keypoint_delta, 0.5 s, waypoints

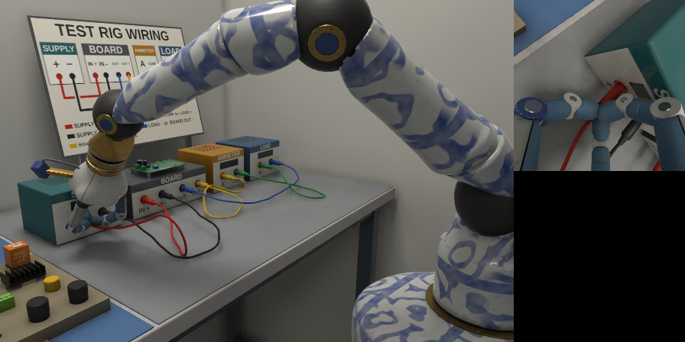R -305 282 726, -41 83 38, 28 -28 92, 1, tips 0 -9 133, 6 3 130, -7 6 134. Base. Camera 323, 0 25 97, 100 0 0

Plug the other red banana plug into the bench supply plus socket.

R490500509500499505498502496t500510493i494497496m512491489 B500500500
